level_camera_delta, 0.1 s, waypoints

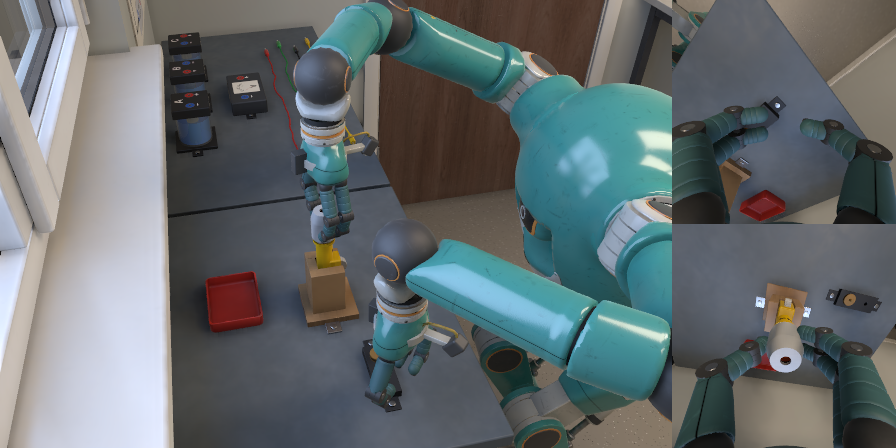R -28 605 759, -2 100 -2, 47 0 -89, 28, tips 0 -23 145, 12 22 146, -12 22 147. L 70 702 541, 1 100 3, -54 3 -84, 31, tips 0 25 130, 12 -23 131, -12 -24 131. Base. Camera 779, -1 63 78, 100 2 0

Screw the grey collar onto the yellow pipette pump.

R500500500499555500486t500517494i500488496m500486495 L500500500500502500501t500500500i500500500m500500500 B499500500
